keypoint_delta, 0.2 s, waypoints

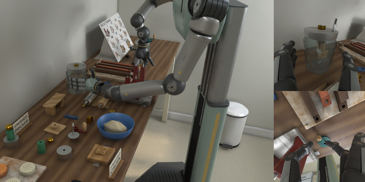R 65 702 1610, -1 100 0, 60 0 80, 34, tips 0 -27 145, 23 98 133, 0 25 146, -23 102 129. L -262 692 1418, -68 9 72, 73 -1 69, 126, tips 0 76 145, 23 -74 146, 0 -74 147, -23 -74 146. Base. Camera 792, 3 47 88, 100 -6 0

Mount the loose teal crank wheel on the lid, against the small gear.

R503519497507500497494499505t500499500i500505495m500500500r500500500 L500500500t500499500i500501500m500500500r500500500 B500500500
